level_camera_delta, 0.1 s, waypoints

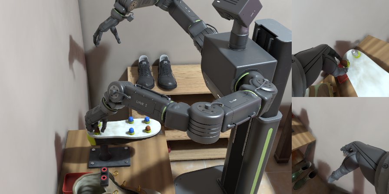R -164 655 1292, 0 100 0, -96 0 -28, 81, tips 13 -10 103, 18 89 104, 3 90 105, -11 90 102, -24 88 86. L -173 783 873, 0 100 0, 100 0 -2, 15, tips 13 -20 104, 12 -59 105, 6 -36 62, -8 -33 55, -18 -33 50. Base. Camera 963, 0 59 81, 100 0 0

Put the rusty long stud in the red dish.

R500500500500500500500 L499500505500562500499t500500500i500500501m500500500r500500500l500500500 B500500500
